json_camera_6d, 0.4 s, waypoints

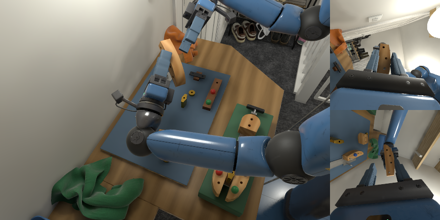R 65 -190 654, -38 89 -25, 22 -18 -96, 52. L -3 -135 611, 23 -93 27, 24 -22 -95, 35. Base. Camera 672, -6 -57 -82
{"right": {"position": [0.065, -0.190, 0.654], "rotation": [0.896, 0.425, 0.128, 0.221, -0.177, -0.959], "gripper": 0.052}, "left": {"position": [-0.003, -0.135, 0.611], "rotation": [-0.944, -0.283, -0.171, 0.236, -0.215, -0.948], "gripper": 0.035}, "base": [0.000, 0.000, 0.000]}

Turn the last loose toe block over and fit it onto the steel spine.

{"right": {"position": [0.065, -0.190, 0.654], "rotation": [0.896, 0.425, 0.128, 0.221, -0.177, -0.959], "gripper": 0.052}, "left": {"position": [-0.002, -0.125, 0.624], "rotation": [-0.947, -0.278, -0.164, 0.221, -0.187, -0.957], "gripper": 0.029}, "base": [0.000, 0.000, 0.000]}
